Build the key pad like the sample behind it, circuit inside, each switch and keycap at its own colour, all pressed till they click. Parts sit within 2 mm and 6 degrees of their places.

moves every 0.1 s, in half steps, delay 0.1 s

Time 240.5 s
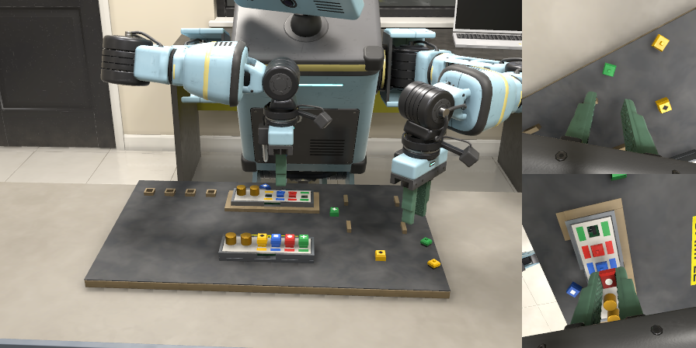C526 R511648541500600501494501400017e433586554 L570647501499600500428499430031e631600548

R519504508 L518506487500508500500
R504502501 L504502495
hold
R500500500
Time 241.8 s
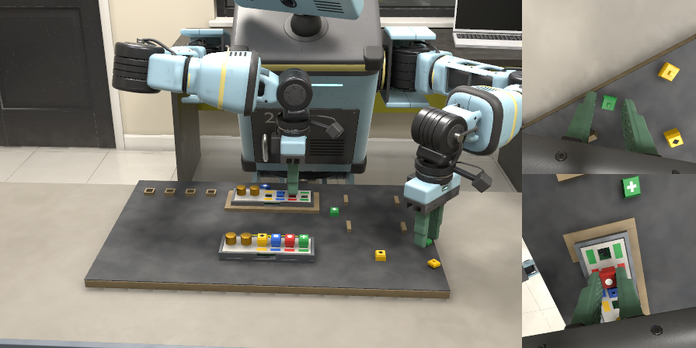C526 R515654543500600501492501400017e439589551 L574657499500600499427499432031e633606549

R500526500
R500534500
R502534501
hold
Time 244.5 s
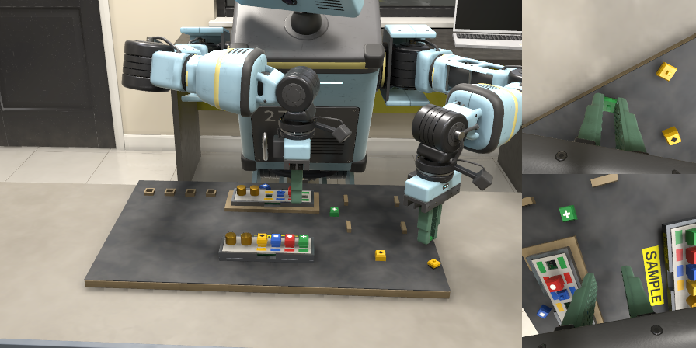C526 R516646519500600501493501400030e444588550 L574654498500600499427499431015e633605549

R501510396 L474450523503490500500
R501510422 L450460540500480500500
R502510453 L430480556500472500500e477482487
R500508477 L418492568500468500500e470484486
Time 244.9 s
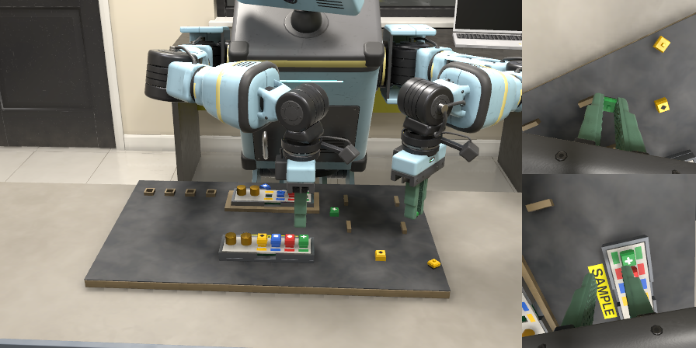C526 R516648499500600501493501400030e455592547 L566645505500600499435499424015e631600548

L413494571502464501500e461488482
L410496571502464501500e452486480
L410500571502464501500e445484479
L413502571500464500500e439484480
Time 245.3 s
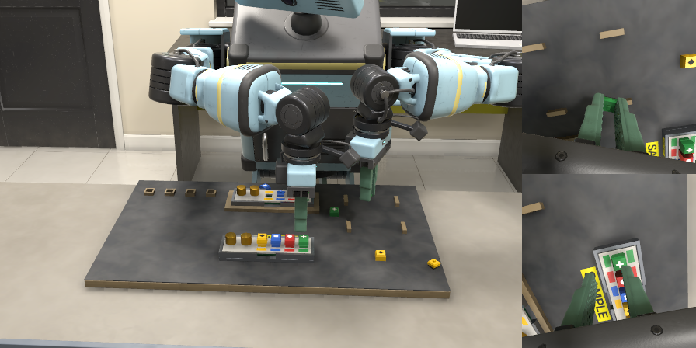C526 R516648497500600500493500400030e457593547 L547644521500600499457499410015e622596544

L413502571500464500500e431484481
L415506568502466501500
L423508561502468501500
L444508545502476501500
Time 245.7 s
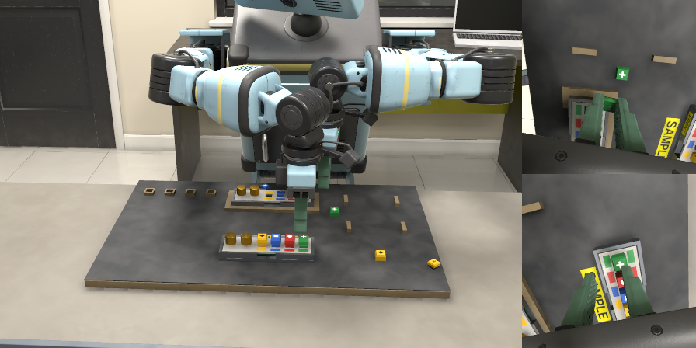C526 R516648497500600500493500400030e457593547 L528645536500600499482499402015e607593539

L465508528500486500500
L484506513
L498502503500498500500
L501500498
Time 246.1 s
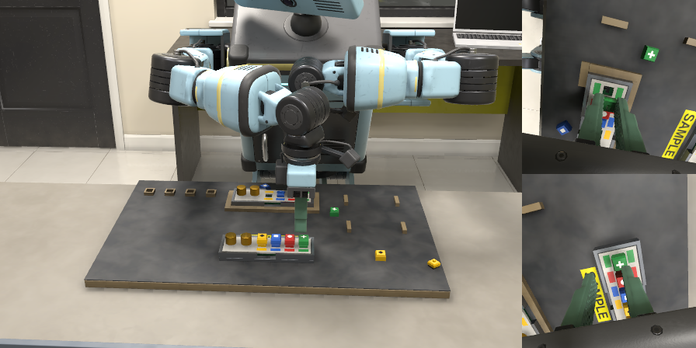C526 R516648497500600500493500400030e457593547 L521646541500600499491499400015e598593538

hold
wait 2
L499500502
hold
hold
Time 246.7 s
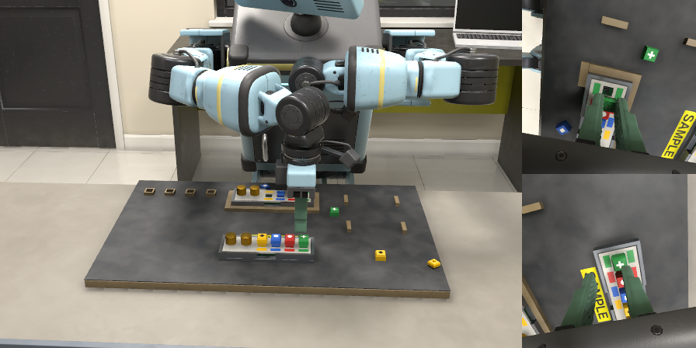C526 R516648497500600500493500400030e457593547 L521646541500600500492500400015e598593538

hold
L502510501
L502522501
L502528501
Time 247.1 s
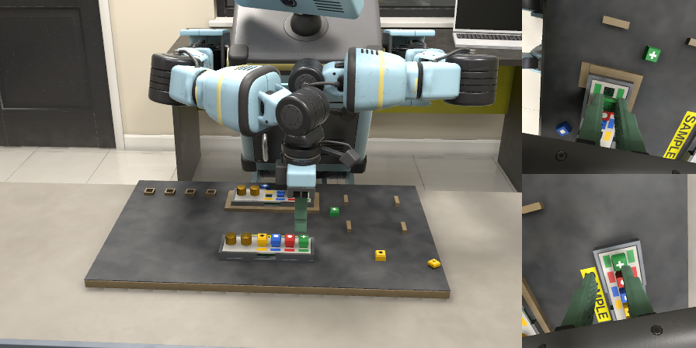C526 R516648497500600500493500400030e457593547 L521648541500600500492500400015e598593538

L500526500
L500520500
L500516500e503502500
L500516500
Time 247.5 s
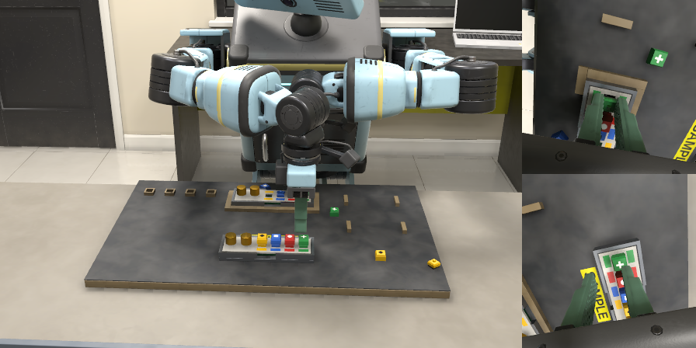C526 R516648497500600500493500400030e457593547 L521653541500600500492500400015e598596537

L500516500
L499522502
L500530500
L500532500
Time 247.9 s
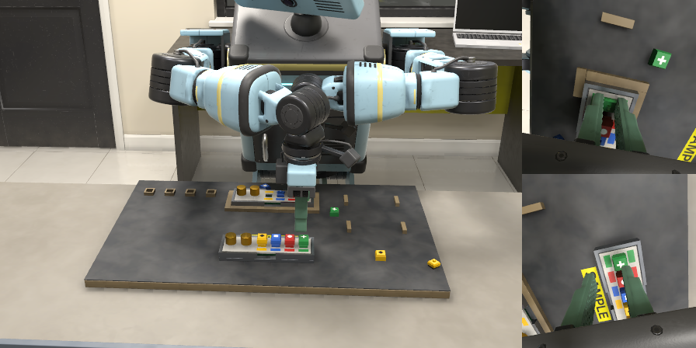C526 R516648497500600500493500400030e457593547 L521655541500600499492499400015e598597537

hold
hold
L502514501
L502504501502500501515
L502502501
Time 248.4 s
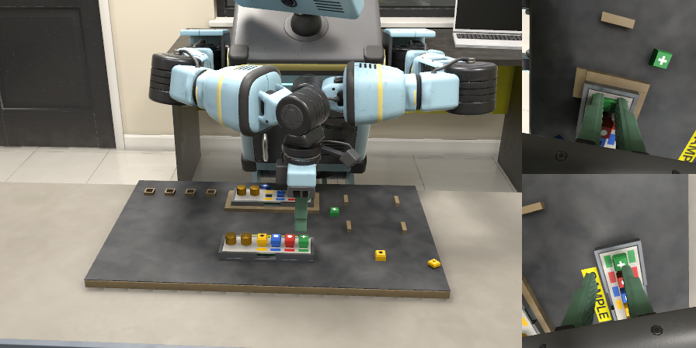C526 R516649497500600500493500400030e457594547 L521655541500600499492499400015e598597537

hold
hold
L500498500
L500482500501500498500
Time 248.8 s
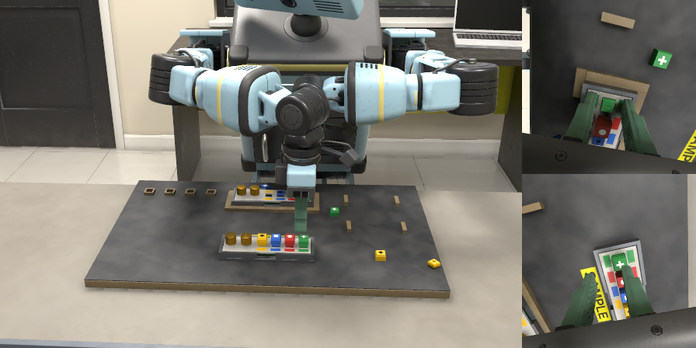C526 R516648497500600500493500400030e457594547 L521655541499600499492499400030e599597537

L501464498
L512462492500496500500
L529470477500492500500
L550480453500484500500e548490510
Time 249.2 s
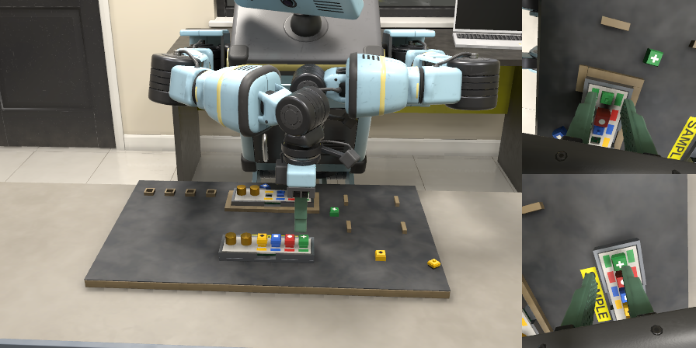C526 R516648497500600500493500400030e457593547 L522649541499600500493500400030e600595538

L571488434500476500500e564490515
L585492422500472500500
L590492419500472500500
L592496417500470500500
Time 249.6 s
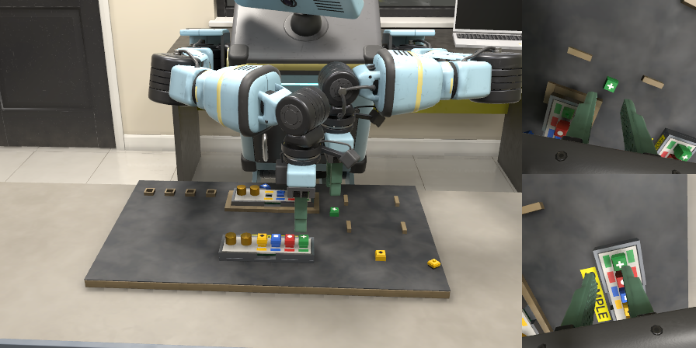C526 R516648497500600500493500400030e457593547 L537645527499600500509500400030e613593541

L590498419500470500500
L590500419500470497500e542504518
R502498501 L590502419500470497500e532502515
R507496511 L586502420498472499500e526502513
